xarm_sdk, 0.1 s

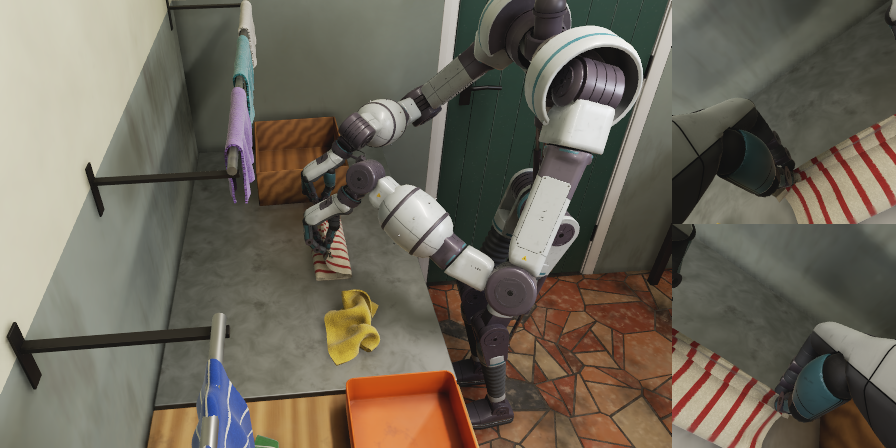R 584 -107 898, 0 0 -100, 100 0 0, 0, tips 19 47 154, 26 64 155, 6 61 154. L 589 107 903, -2 0 -100, -100 -1 2, 0, tips 21 -49 154, 29 -66 156, 5 -61 154. Base. Camera 666 1351 1913, -7 -79 -60, -100 10 -1
right.set_servo_cartesian([584.2, -107.1, 898.1, 180.0, 0.1, 90.0])
right.set_gripper_position(0)
right.move_thumb(19.0, 47.4, 153.7)
right.move_index(25.9, 64.3, 155.1)
right.move_middle(5.8, 60.7, 153.9)
left.set_servo_cartesian([589.3, 106.9, 902.8, 178.8, 0.3, -89.6])
left.set_gripper_position(0)
left.move_thumb(20.8, -48.5, 153.8)
left.move_index(29.3, -65.7, 155.8)
left.move_middle(5.1, -60.5, 154.3)
base.move(0.0, 0.0, 0.0)

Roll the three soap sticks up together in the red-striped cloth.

right.set_servo_cartesian([598.0, -107.5, 888.4, 179.8, 0.0, 90.1])
right.move_thumb(24.0, 74.2, 143.9)
right.move_index(28.3, 44.7, 147.2)
right.move_middle(6.6, 54.6, 150.6)
left.set_servo_cartesian([604.1, 107.3, 891.5, 179.0, 0.2, -89.6])
left.move_thumb(23.8, -76.0, 143.1)
left.move_index(28.7, -45.5, 147.3)
left.move_middle(6.5, -53.2, 150.5)
base.move(0.2, 0.0, 0.0)
